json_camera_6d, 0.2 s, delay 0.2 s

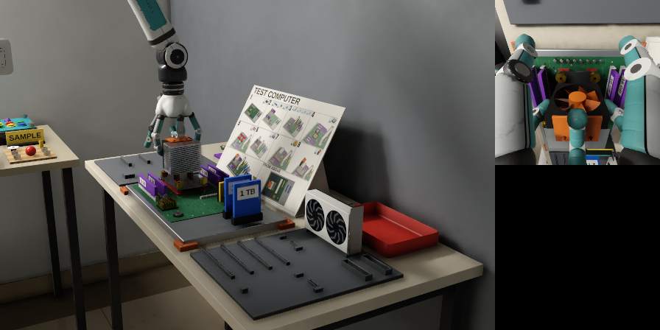R -200 -50 1631, 1 96 27, 90 11 -42, 92, tips 0 -94 145, 88 -29 145, 29 36 149, 12 -17 92, -44 -17 149. Base. Camera 555, 0 -96 -29
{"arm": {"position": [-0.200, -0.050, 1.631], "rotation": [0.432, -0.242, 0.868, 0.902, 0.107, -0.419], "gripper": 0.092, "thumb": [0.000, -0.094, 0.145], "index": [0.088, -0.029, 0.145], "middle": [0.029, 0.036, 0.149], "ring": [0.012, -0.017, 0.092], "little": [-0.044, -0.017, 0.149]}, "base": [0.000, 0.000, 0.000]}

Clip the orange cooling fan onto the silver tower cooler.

{"arm": {"position": [-0.202, -0.030, 1.636], "rotation": [0.432, -0.244, 0.868, 0.902, 0.105, -0.420], "gripper": 0.077, "thumb": [0.000, -0.094, 0.145], "index": [0.088, -0.028, 0.146], "middle": [0.016, 0.024, 0.145], "ring": [0.013, -0.017, 0.097], "little": [-0.028, -0.008, 0.145]}, "base": [0.000, 0.000, 0.000]}
